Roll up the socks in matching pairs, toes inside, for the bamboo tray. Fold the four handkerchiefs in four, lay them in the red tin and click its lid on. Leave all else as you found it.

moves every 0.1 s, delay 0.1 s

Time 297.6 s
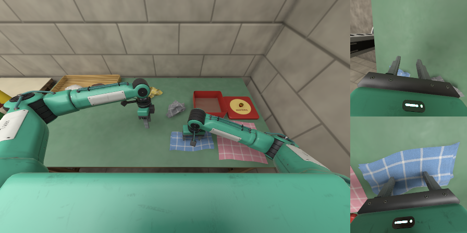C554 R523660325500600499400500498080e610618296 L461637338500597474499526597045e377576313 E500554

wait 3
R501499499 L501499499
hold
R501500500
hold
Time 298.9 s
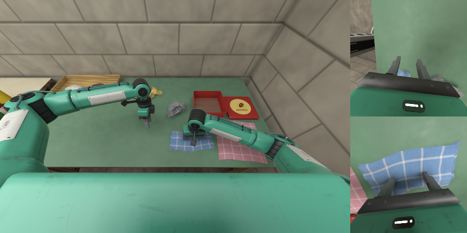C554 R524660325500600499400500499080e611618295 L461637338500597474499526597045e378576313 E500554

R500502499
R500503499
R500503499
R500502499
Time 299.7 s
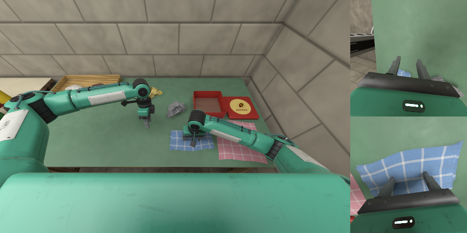C554 R523662325500600500400500499079e611619295 L461637338500597474499526597045e378576313 E500554

R500502499
hold
R501502499500500500493
hold
R501502499500500500497
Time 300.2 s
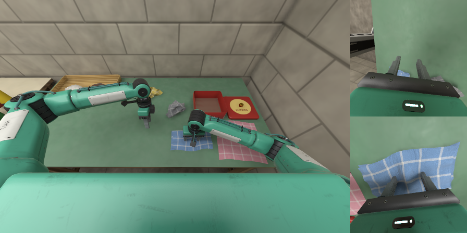C554 R523662325500600499400500499067e611619295 L461637338500597474499526597045e378576313 E500554

R501502499500500500490
R500502499500500500495
R500502499
R500502499500500500493
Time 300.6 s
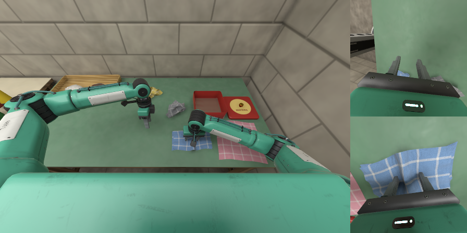C554 R524662325500600499400500499057e611619295 L461637338500597474499526597045e378576313 E500554

hold
hold
hold
R501502499500500500493
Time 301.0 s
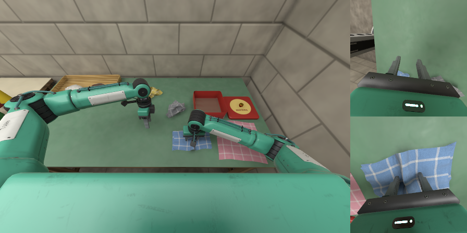C554 R523662325500600499400500499052e611619295 L461637338500597474499526597045e378576313 E500554

hold
hold
hold
R500502499500500500493
hold
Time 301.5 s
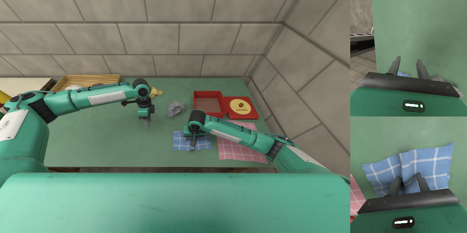C554 R524662325500600499400500499045e611619295 L461637338500597474499526597045e378576313 E500554

R500502499500500500497
hold
R501502499500500500495
hold
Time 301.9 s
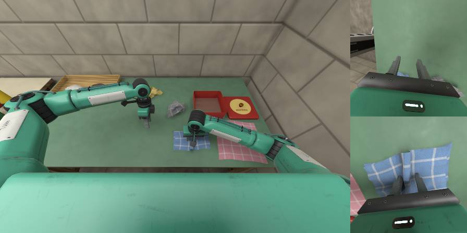C554 R523662325500600499400500499036e611619295 L461637338500597474499526597045e378576313 E500554

hold
hold
R500502499500500500493
hold
R500502499500500500497
